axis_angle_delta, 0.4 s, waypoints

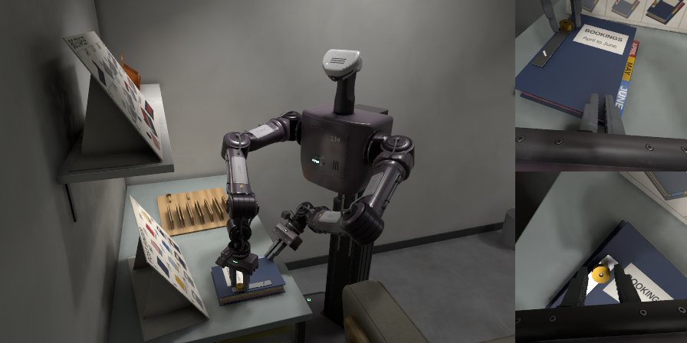R 547 -3 56, 0 -1 -100, 32 -95 1, 34. L 370 -47 52, 78 -16 -61, -20 -98 0, 7. Base. Camera 1115 687 834, -63 -67 -40, -73 69 0

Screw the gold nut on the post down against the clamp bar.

right position: 0.1 0.0 -0.1; rotation: -0.01 0.01 1.00 46.4; gripper: 0.0
left position: 0.0 0.1 -0.4; rotation: 0.60 0.78 -0.21 0.6; gripper: 0.9
base: 0.0 0.0 0.0
